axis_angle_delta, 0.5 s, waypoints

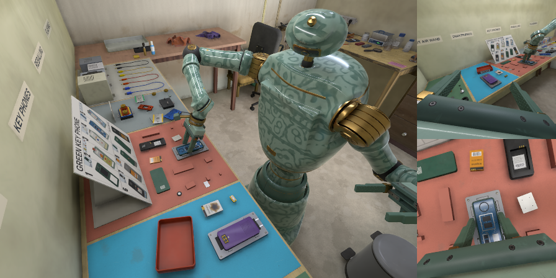R 487 -178 31, 37 -1 -93, -4 -100 -1, 51. L 218 403 209, 86 -51 -7, -49 -77 -40, 110. Base. Camera 719 467 675, -35 -66 -66, -89 46 0

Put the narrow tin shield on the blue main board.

right position: 0.2 2.4 1.7; rotation: 0.00 -0.09 1.00 7.1; gripper: 2.8
left position: 0.0 0.0 0.0; rotation: -0.35 -0.93 0.13 0.2
base: 0.0 0.0 0.0
